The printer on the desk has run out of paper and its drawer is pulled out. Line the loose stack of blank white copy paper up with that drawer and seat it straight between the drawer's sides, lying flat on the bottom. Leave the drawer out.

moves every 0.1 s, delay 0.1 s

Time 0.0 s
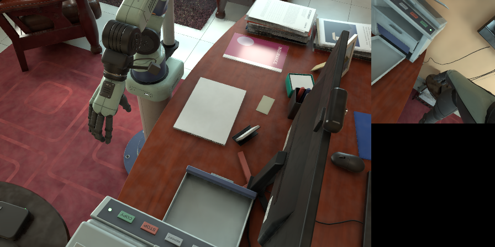C554 R455663369500600500460500409096t515488623i521606624m504606625r487607622l472604602e497579479

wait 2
R501500500
R503500500500500499500
R506499500
R508499500500500498500e496499504
R510499501500500497500e494498506
R513499501500500496500e492497507
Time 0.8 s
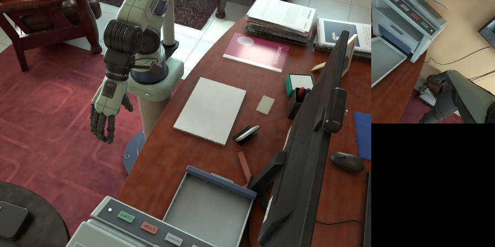C554 R457663369502600500459501409096t515488623i521606624m504606625r487607622l472604602e497579480

R516498502500500495500e492498508
R518498502500500494500e492497508
R520498502500500494500e490497509
R522499503500500493500e489497509
R524499503500500493500e487497510
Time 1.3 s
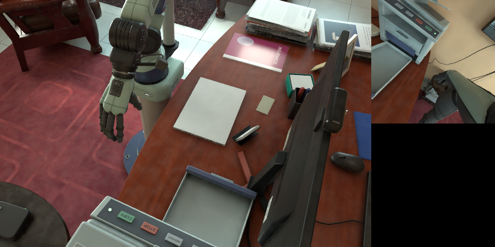C554 R465662370509600500460504409096t515488623i521606624m504606625r487607622l472604602e493578484

R527499504501500492500e486496510
R529499505502501492500e484496509
R530499506502501491500e483496509
R532500507503501491500e482496508
R533500509503500490500e481496507
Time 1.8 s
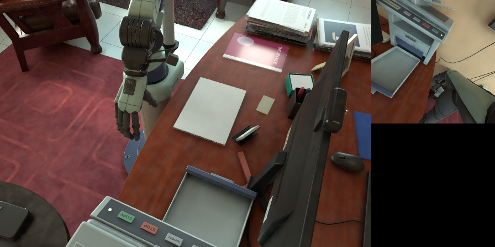C554 R477662373521598502460510409096t515488623i521606624m504606625r487607622l472604602e487577487

R534501510504501490500e479496506
R535502511505501490500e478496504
R536503512506501490500e477496502
R537504513506501490500e477496500
R538505515507501490500e477496498
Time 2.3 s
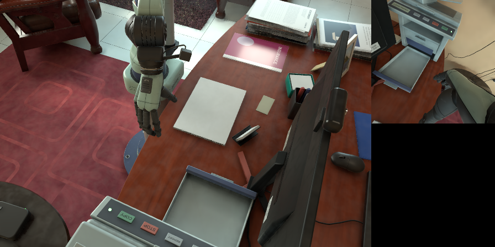C554 R492663377534594508461522411096t515488623i521606624m504606625r487607622l472604602e479575489

R538507516508502491500e477497496
R538508518509502492500e478497493
R538509520510502492500e479497490
R538511521511502493500e480498488
R537512523512502494500e481498485
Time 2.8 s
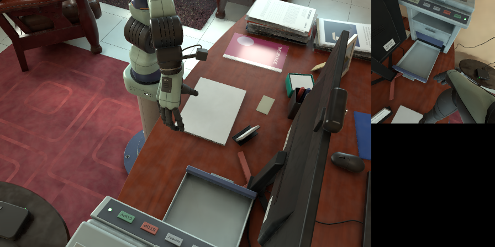C554 R507666385545588518462537415096t515488623i521606624m504606625r487607622l472604602e470574486

R537514524512503495500e483498483
R536515526512503497500e485499482
R536516527512503498500
R535517529513503499500
R533519530513503501500
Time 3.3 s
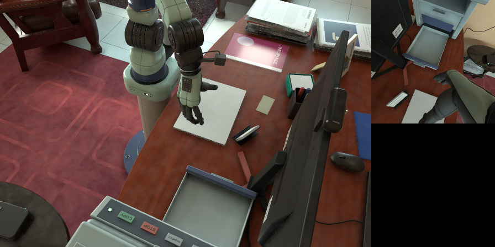C554 R522671396550581530460552425096t515488623i521606624m504606625r487607622l472604602e464573479

R532520532513503502500e498501476
R531521533512503504500e502501476
R529522535511504505500e506502477
R528524537511504507500e509502476
R524524537510504508500e512503477
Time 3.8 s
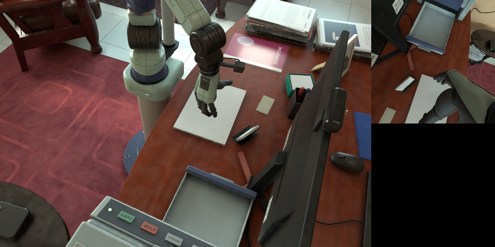C554 R534680410547578541453561436096t515488623i521606624m504606625r487607622l472604602e465574470

R522524537509503510500e516503478
R520525537507503511500e519504480
R518525537506503512500e521504482
R515525537504503512500e523504485
R513524537503503513500e525505487
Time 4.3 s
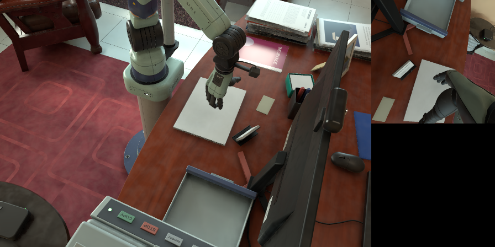C554 R542690425538580547442560445096t515488623i521606624m504606625r487607622l472604602e472575462

R511523536501503513500e527505491
R509523535500503513500e529506493
R506522534499503514500e530506496
R504521533497502514500e530506499
R503520531496502513500e531506502
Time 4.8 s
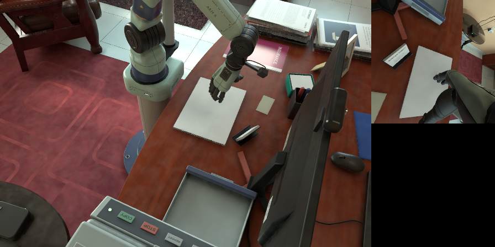C554 R545699439524586545429547448096t515488623i521606624m504606625r487607622l472604602e484577459

R501519530494501513500e530506506
R500518528493501512500e529507508
R499517526492501512500e528507510
R498515524491501511500e527507512
R498514522490501510500e526507514
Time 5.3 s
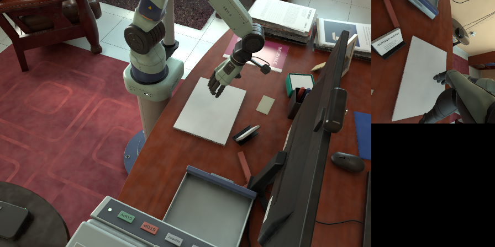C554 R544707450510593536422529445096t515488623i521606624m504606625r487607622l472604602e495580462

R497512521490500509500e524507516
R497511519490500508500e522507517
R497510518489499507500e520506518
R497509516489499506500e519506518
R496508515489499506500e517506518
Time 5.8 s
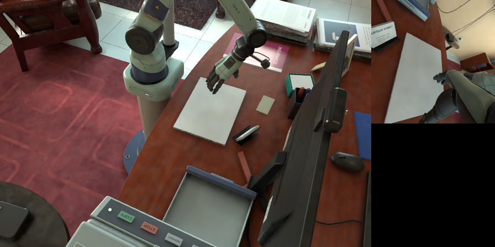C554 R542711457499598522419512442096t515488623i521606624m504606625r487607622l472604602e504583469

R497507513490499505500e515506518
R497506512490499504500e514506518
R498505510491499503500e512505518
R498504509491499503500e510505517
R498503508492499502500e509504515
